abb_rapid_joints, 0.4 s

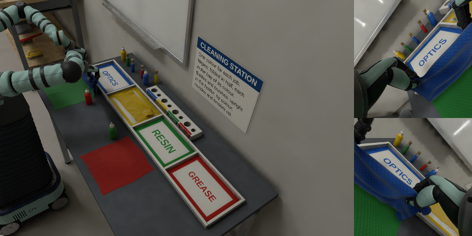R joints 105 53 -97 109 -146 73 -103, 565 -86 83, 0 7 -100, 100 -4 0, 0, tips 13 33 104, 18 45 105, 3 42 105. L joints 105 52 -91 106 80 -79 109, 573 82 104, 0 0 -100, -100 3 0, 0, tips 12 -31 105, 18 -43 106, 3 -42 105. Torso joints 171. Base. Camera 95 -1402 1066, 47 56 -68, 80 -60 7
T_ROB_R: MoveAbsJ [105.3,52.9,-96.6,108.9,-146.1,73.5,-103.4], vmax, fine, tool0;
T_ROB_R: g_MoveTo 0.0;
T_ROB_R: Set_thumb [12.7,32.7,104.2];
T_ROB_R: Set_index [17.7,45.1,105.4];
T_ROB_R: Set_middle [3.3,42.2,105.3];
T_ROB_L: MoveAbsJ [104.5,51.8,-91.1,106.4,79.7,-79.1,109.0], vmax, fine, tool0;
T_ROB_L: g_MoveTo 0.0;
T_ROB_L: Set_thumb [12.4,-30.8,104.7];
T_ROB_L: Set_index [17.6,-42.8,105.6];
T_ROB_L: Set_middle [3.3,-42.2,105.4];
Set_torso [171.4];
Set_base [0.0,0.0,0.0];

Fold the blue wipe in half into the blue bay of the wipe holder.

T_ROB_R: MoveAbsJ [103.0,50.1,-96.4,100.9,-144.7,69.2,-106.1], vmax, fine, tool0;
T_ROB_R: Set_thumb [12.0,33.6,104.0];
T_ROB_R: Set_index [18.1,44.1,105.2];
T_ROB_R: Set_middle [3.4,41.6,105.0];
T_ROB_L: MoveAbsJ [101.7,48.3,-90.4,97.1,77.7,-74.6,102.4], vmax, fine, tool0;
T_ROB_L: Set_thumb [12.7,-33.8,103.9];
T_ROB_L: Set_index [17.4,-41.1,105.0];
T_ROB_L: Set_middle [3.4,-42.3,105.1];
